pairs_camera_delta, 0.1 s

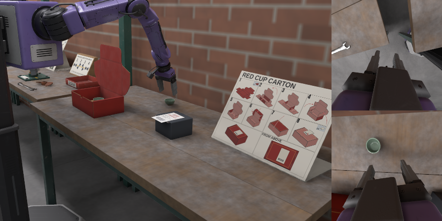R 12 -101 1632, 16 81 57, 78 25 -57, 75. L -751 -220 1833, 8 91 40, 22 37 -90, 40. Base. Camera 509, 2 -95 -31

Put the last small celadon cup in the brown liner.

R: position x=+7 y=-8 z=+62 rotation rx=+0.0 ry=+0.0 rz=-3.2 | L: position x=+0 y=+0 z=-1 | base forward=+0 left=+0 turn_left=+0.0
